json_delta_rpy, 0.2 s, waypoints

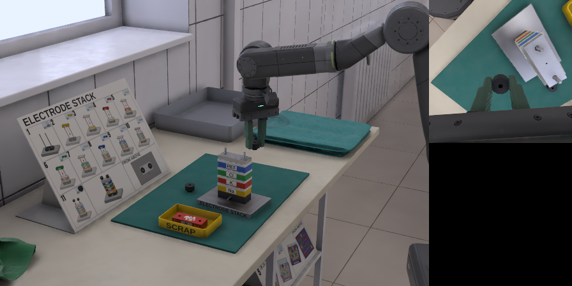R 579 -140 156, 0 -1 -100, 82 58 0, 24. Camera 446 1399 739, 14 -92 -35, -99 -15 0

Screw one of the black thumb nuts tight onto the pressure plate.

{"arm": {"position": {"x": 8.9, "y": 34.3, "z": 31.2}, "rotation": {"roll": 0.5, "pitch": 0.0, "yaw": 19.5}, "grip": 0.17}}
